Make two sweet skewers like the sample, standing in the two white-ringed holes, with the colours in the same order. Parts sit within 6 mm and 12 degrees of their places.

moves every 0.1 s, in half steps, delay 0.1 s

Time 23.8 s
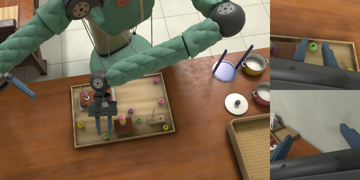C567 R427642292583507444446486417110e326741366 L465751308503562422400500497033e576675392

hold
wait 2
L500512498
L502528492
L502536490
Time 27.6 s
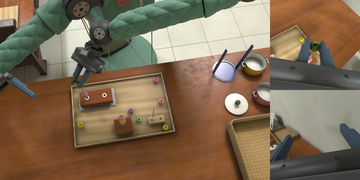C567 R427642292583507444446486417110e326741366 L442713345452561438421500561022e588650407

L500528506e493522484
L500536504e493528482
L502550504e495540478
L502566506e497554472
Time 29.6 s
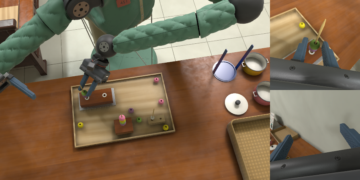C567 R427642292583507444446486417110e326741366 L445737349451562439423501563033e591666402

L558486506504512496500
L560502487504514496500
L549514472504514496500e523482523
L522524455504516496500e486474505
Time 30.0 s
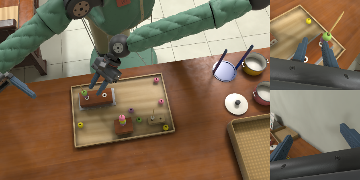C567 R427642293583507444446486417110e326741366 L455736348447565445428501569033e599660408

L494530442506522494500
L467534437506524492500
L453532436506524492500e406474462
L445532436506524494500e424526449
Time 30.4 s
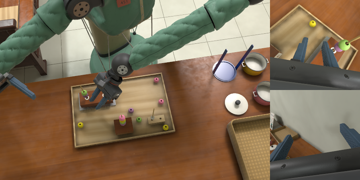C567 R426642292583507444446486417110e326741366 L452743335443569456440501580033e591653407

L439532437506524494500e447588436
L446528450504520494500e473624437
L458518464504516496500e480616449
L475508481502510498500e485576469
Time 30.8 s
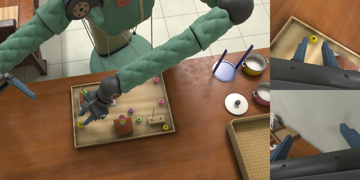C567 R427642292583507444446486417110e326741366 L441750322440574469453500588033e579665397

L488500497e487540483
hold
L500496504
hold
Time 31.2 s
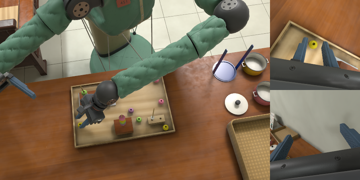C567 R426642293583507444446486417110e326741366 L438751320440574471456500590033e578672393

L498508500
L494520498
L490530498
L488532499498498500500
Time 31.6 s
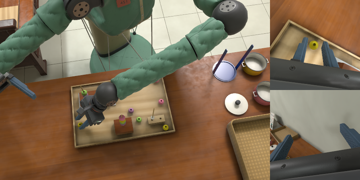C567 R427642292583507444446486417110e326741366 L437754319440574471456499590033e577674393

L492522500
hold
hold
R502496504 L500498504
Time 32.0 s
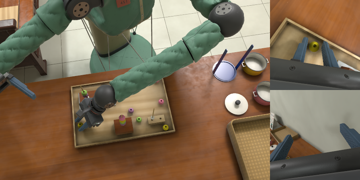C567 R427642292583507444446486417110e326741366 L436758319440574470455500590033e575675391

L500498504500500500487
hold
hold
hold
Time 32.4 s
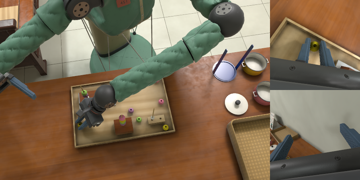C567 R427642292583507444446486417110e326741366 L436759319440574470455500590022e575675391

hold
L504486504
L508468506
L518440511500494500500
L527414517500488500500
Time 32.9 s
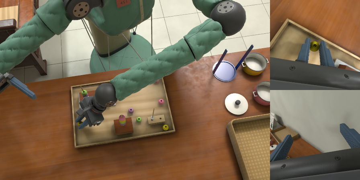C567 R427642292583507444446486417110e326741366 L438753320440574469454500589022e577671393

L531400525500484498500
L529396531500480498500e506402544
L522394543498474500500
L504402556500472500500
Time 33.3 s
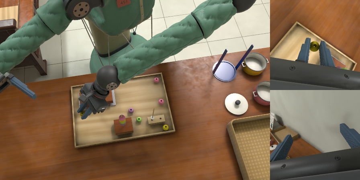C567 R427642292583507444446486417110e326741366 L443734325445574462443500582022e579654401

L493408562500468500500
L485420565500468500500
L483434561500472500500
L486454547500478500500
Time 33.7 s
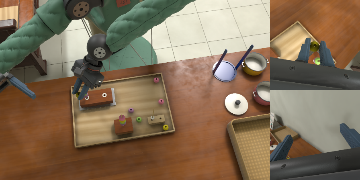C567 R426642293583507444446486417110e326741366 L441716337455574450426501568022e571626416

L491472528500488500500
L497488512500496500500e482492499
hold
hold
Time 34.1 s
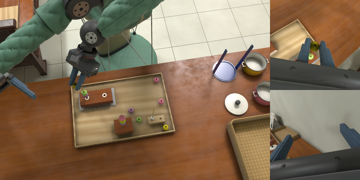C567 R427642292583507444446486417110e326741366 L440711342459574447421500562022e565617422

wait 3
L500496504
hold
hold
L502496506
L509498516
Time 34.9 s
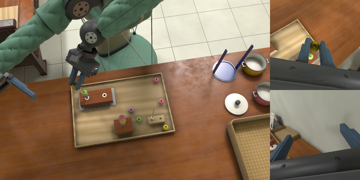C567 R427642292583507444446486417110e326741366 L439711342459574447421501562022e565616422

L515502525500498500500
L513512523
L505524514
L500536506e487518479
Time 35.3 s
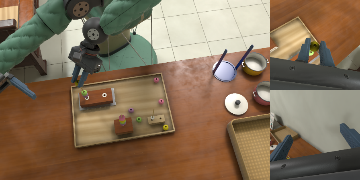C567 R427642293583507444446486417110e326741366 L442713346459574447421501561022e567616423

L500544504e485522475
L502558506e488532464
L502566508e492542456
L502560508e492542460
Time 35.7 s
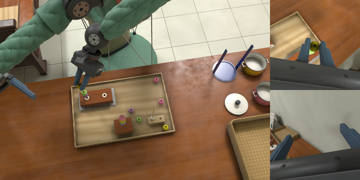C567 R426642292583507444446486417110e326741366 L442724346459574447421500561022e566621418

L502542506e493534470
L500520506e493522480
L500504504e494510488
Le492504492
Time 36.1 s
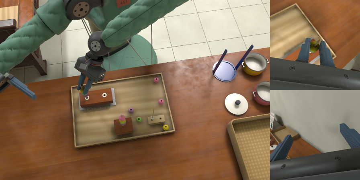C567 R427642292583507444446486417110e326741366 L442732347459574447421500561022e566625414

hold
hold
hold
hold
L502498502
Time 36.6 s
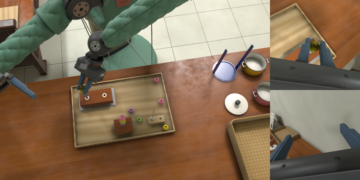C567 R427642292583507444446486417110e326741366 L442733347459574447421500561022e565625414

hold
hold
hold
L500496502500500502511
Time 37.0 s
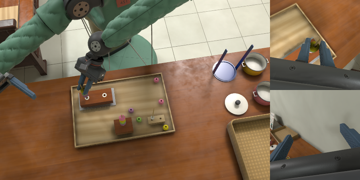C567 R427642292583507444446486417110e326741366 L442733347459574447421500561022e566625414

hold
hold
L508498512498500500500
L519496523e512502503
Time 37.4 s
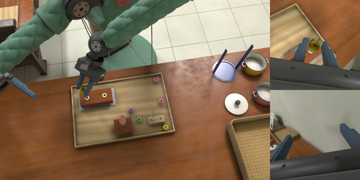C567 R427642292583507444446486417110e326741366 L442732347459574447421500561033e566626414

L541498534498500502500e534504511
L564504543496500502500e563514513
L582514543496500502500e583528515
L594522536496500502500e591536518
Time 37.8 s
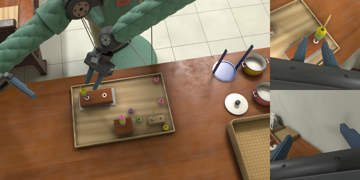C567 R427642292583507444446486417110e326741366 L455734355458572445421500561033e581628419

L595526528498500502500e591540522
L599526528498500502500e595542530
L599528528498500502500e594540536
L597526528498500502500e588536542
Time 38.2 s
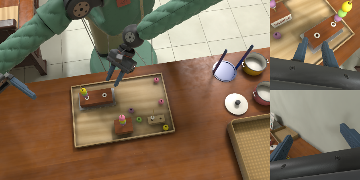C567 R427642292583507444446486417110e326741366 L476740360456570443421500561033e603637426

L597524530e584534549
L599524530498500500500e582532557
L597522530e577528561
L599524530498500502500e573526567
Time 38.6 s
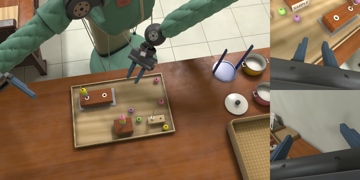C567 R427642292583507444446486417110e326741366 L497746366456569442421500561033e622644439

L593522530
L591522528
L573516525e540510556
L555510518e532512545
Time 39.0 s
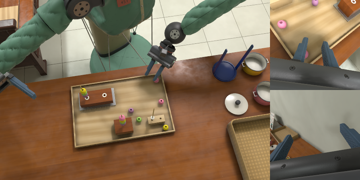C567 R427642292583507444446486417110e326741366 L515750372455568442421499561033e636649455

L532506511e521514523
L512502505500500500500e506508504
Le498500494
hold
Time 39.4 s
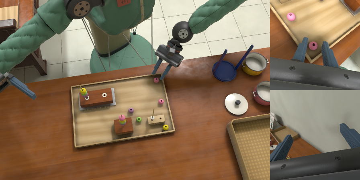C567 R427642292583507444446486417110e326742366 L520751373455568442421500561033e640651459

L500498504
L498508502
L496520496
L494530492
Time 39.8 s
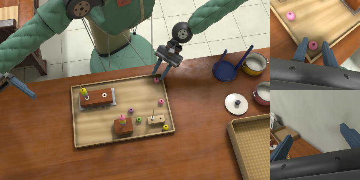C567 R427642292583507444446486417110e326741366 L519753372455568442421500561033e640654457

L494532492e509558470
L496522496500500498500e511552480
Le506526490
hold
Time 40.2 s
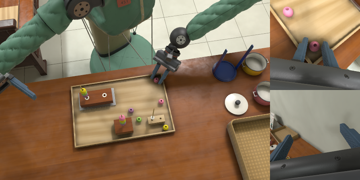C567 R427642292583507444446486417110e326741366 L518759371456569442421500561033e643663454

hold
hold
hold
L500498502498500500487
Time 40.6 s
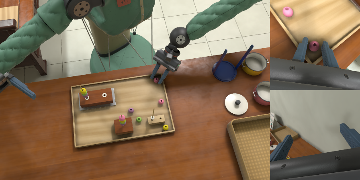C567 R427642292583507444446486417110e326741366 L518759371456569442421500561033e643663454

L500498502
hold
hold
L496496502
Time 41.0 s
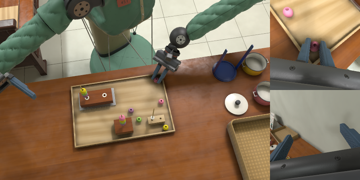C567 R427642292583507444446486417110e326741366 L518759371456568442421501561022e643664454

L484488499e485484481
L468476495
L445460488
L429450483e444458442
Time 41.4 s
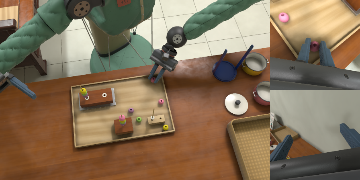C567 R427642292583507444446486417110e326742366 L511754369456568442421501561022e638661449

L419442481e431444439
L413438482e425442441
L413438482e424448445
L413438480e422448449
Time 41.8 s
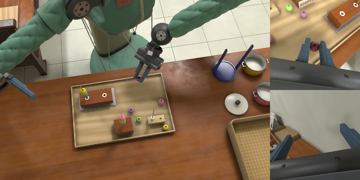C567 R426642292583507444446486417110e326741366 L496744365456568442421501561022e627651440

L413436480e420448453
L411436480e416448457
L411438482e416450461
L413440482e415452468
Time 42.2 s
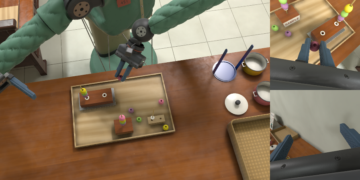C567 R427642292583507444446486417110e326741366 L474729360456568442421501561022e606636429

L413440480e415454470
L413438480e415456474
L417440481e419460477
L425448485e427470481
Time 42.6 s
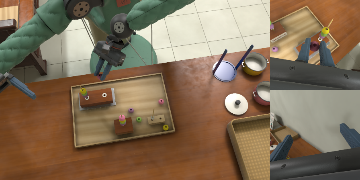C567 R427642292583507444446486417110e326741366 L456717355456568442421501561022e588626425

L443458488e443480484
L462470494e459490488
L482484499e478498491
L496494502
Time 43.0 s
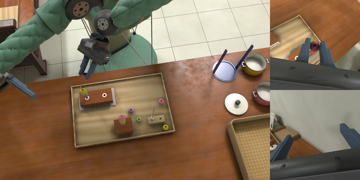C567 R427642292583507444446486417110e326741366 L447711353456568442421501561022e580622424

L502496502
hold
L498498500
L487498487
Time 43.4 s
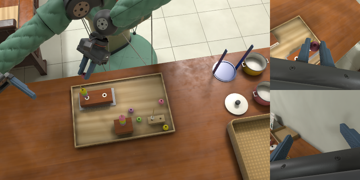C567 R427642292583507444446486417110e326741366 L447711353456568442421501561022e580622424

L479500473502500500500
L475506471e467514469
L479510477e471514471
L490518488e481520473
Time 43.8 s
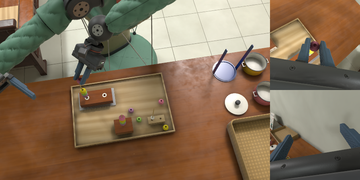C567 R426642292583507444446486417110e326741366 L442713346456569443421500561022e575623420

L498526500e491526474
L502542506e497534470
L502554508e496542464
L502552508e496542464
